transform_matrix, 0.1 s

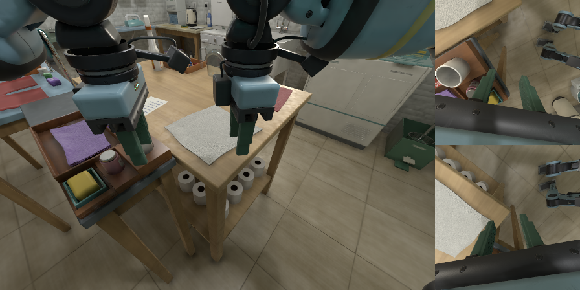R 456 -86 146, -1 1 -100, -100 -1 1, 42. L 459 86 146, -1 1 -100, -100 0 1, 42. Base. Head -9 42. Camera 234 -12 339, 73 -11 -67, -15 -99 0
right matrix: 0.006 -1.000 -0.008 0.456 -1.000 -0.006 0.007 -0.086 -0.007 0.008 -1.000 0.146; gripper: 0.042
left matrix: 0.001 -1.000 -0.007 0.459 -1.000 -0.001 0.005 0.086 -0.005 0.007 -1.000 0.146; gripper: 0.042
base: 0.000 0.000 0.000
head: -0.153 0.734

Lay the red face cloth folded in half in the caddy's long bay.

right matrix: 0.006 -1.000 -0.008 0.456 -1.000 -0.006 0.007 -0.087 -0.007 0.008 -1.000 0.146
left matrix: 0.001 -1.000 -0.007 0.459 -1.000 -0.001 0.006 0.085 -0.006 0.007 -1.000 0.146
base: 0.004 -0.015 0.014
